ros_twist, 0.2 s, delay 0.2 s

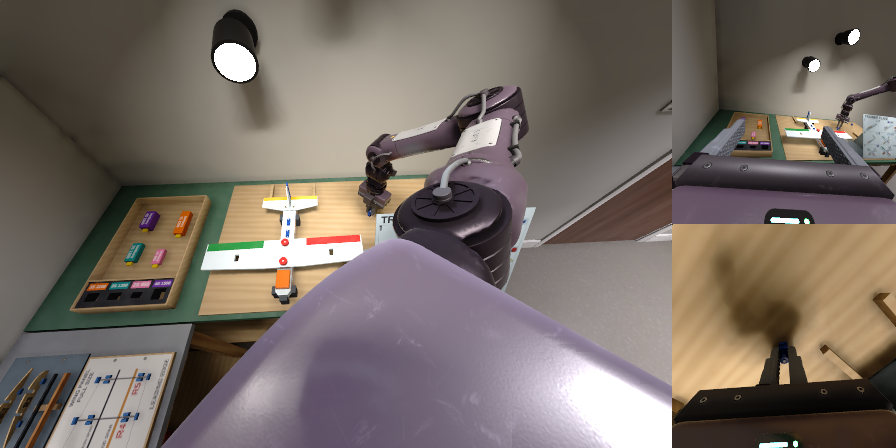R 313 -579 40, 0 -1 -100, -100 8 0, 11. L 449 397 403, 48 -88 -7, -87 -48 10, 110. Base. Head -53 55. Camera 97 -58 728, 34 -46 -82, -80 -60 0

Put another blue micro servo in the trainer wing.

right_twist: {linear: {x: 0.113, y: 0.101, z: 0.089}, angular: {x: 0.00, y: 0.00, z: 0.00}}
right_gripper: {position: 0.000}
left_twist: {linear: {x: 0.000, y: 0.000, z: 0.000}, angular: {x: 0.00, y: 0.00, z: 0.00}}
left_gripper: {position: 0.110}
cmd_vel: {linear: {x: 0.000, y: 0.000}, angular: {z: 0.00}}
head: {pan: 0.00, tilt: 0.00}
